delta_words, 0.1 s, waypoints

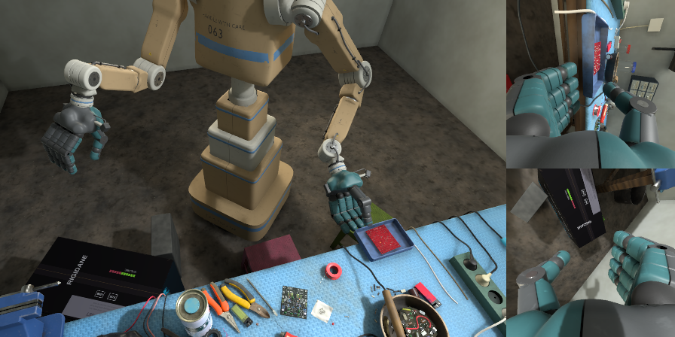R -538 737 673, -25 89 -39, -47 -46 -75, 81, tips 0 -55 180, 43 52 184, 14 52 184, -14 52 184, -43 52 184. L 387 885 542, 34 37 -87, 14 -93 -34, 48, tips 0 38 180, 43 -35 183, 14 -35 183, -14 -35 183, -43 -35 183. Camera 914, 2 76 65, 100 -3 0

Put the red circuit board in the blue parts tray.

R right 0 tipaway 0 open 1t500500500i500500500m500501500r500501500l500501500 L right 16 up 16 away 5 tipnear 3 cw 1 tipright 2 open 1t500501500i500500500m500500500r500500500l500500500
